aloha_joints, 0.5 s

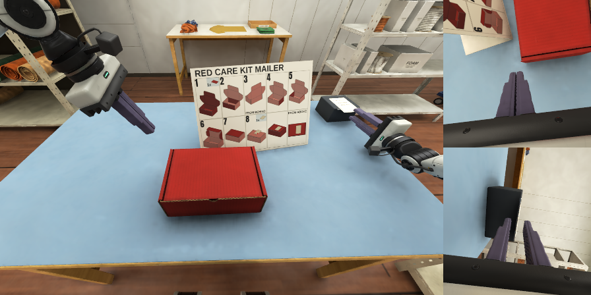R joints 77 61 -118 54 -102 -36 116, 704 -548 76, 99 11 -6, 6 1 100, 24. L joints 124 53 -112 103 115 -71 -43, 489 195 182, 18 -30 -94, -98 -5 -17, 1. Torso joints 283. Base. Head 0 46. Camera 151 0 453, 70 0 -72, 0 -100 0
[2.157, 0.918, -1.959, 1.796, 2.008, -1.241, -0.744, 0.01, 1.342, 1.066, -2.066, 0.936, -1.781, -0.629, 2.028, 0.19, 0.283, 0.000, 0.000, 0.000, -0.002, 0.798]

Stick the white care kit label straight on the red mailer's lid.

[2.156, 0.918, -1.959, 1.796, 2.009, -1.241, -0.745, 0.04, 1.317, 0.948, -2.078, 0.761, -1.806, -0.638, 2.132, 0.19, 0.283, 0.000, 0.000, 0.000, -0.002, 0.798]
